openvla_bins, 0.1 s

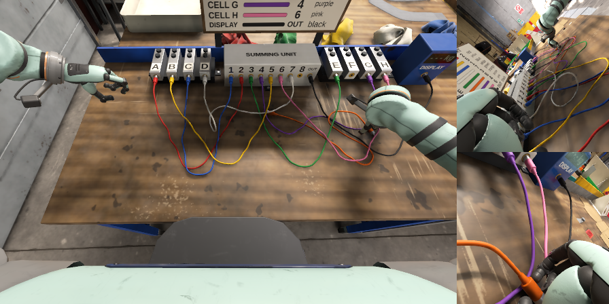R 446 -69 623, 0 46 89, 91 -37 19, 10, tips 14 23 91, 15 55 92, 5 36 62. L -282 -145 505, 28 36 89, -91 38 14, 14, tips 14 -21 91, 14 -58 92, 5 -37 62. Base. Head 0 57. Camera 528, 0 -46 -89

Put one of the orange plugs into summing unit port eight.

128 128 128 128 128 128 18 128 128 128 128 126 128 128 128 128 128 128 128 128 128 128 44 128 128 128 128 128 128 128 128 128 128 128 128 128 128
